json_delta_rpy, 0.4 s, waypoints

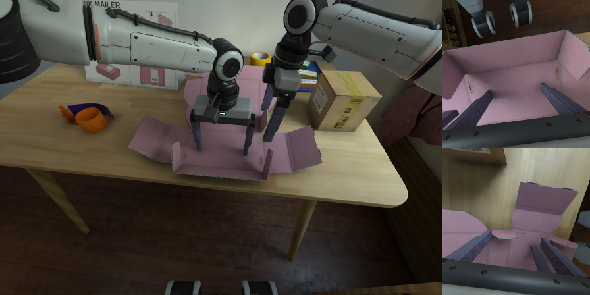R 546 -132 73, -2 9 -100, -99 11 3, 127. L 490 -3 15, 0 0 -100, 12 99 0, 126. Base. Head 0 50. Camera 145 0 427, 64 0 -76, 0 -100 0

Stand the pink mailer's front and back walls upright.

{"right": {"position": {"x": -39.5, "y": 4.2, "z": 16.9}, "rotation": {"roll": 1.0, "pitch": 9.9, "yaw": 0.3}}, "left": {"position": {"x": -1.5, "y": 1.3, "z": -16.8}, "rotation": {"roll": 0.8, "pitch": 0.3, "yaw": 0.0}, "grip": 0.99}, "base": {"forward": -0.2, "left": 0.0, "turn_left": 0.0}}
